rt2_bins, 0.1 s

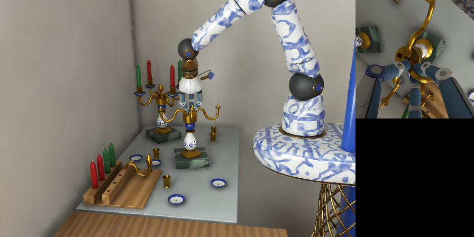R 468 -35 1043, 3 -36 -93, -16 92 -36, 4, tips 0 -17 146, 5 3 145, -6 4 147. Base. Camera 258 1178 1395, 21 -93 -30, -98 -21 -3

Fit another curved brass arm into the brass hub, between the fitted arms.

0 128 128 128 128 128 128 255 128 128 128 128 128 128 128 128 128 128 128 128
